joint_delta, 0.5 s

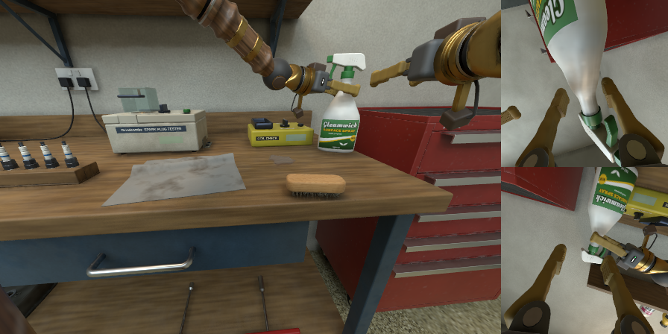R joints 100 15 72 90 0 38 -73, 645 85 1056, 82 56 -10, -56 83 0, 60. L joints 117 28 28 70 91 -28 -143, 741 205 1037, 80 -57 -18, 58 82 0, 56. Torso joints 339. Camera 159 60 1021, 71 60 -37, 65 -76 -1

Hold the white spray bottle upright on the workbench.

R500500500500499499500500 L483480504466494502521500
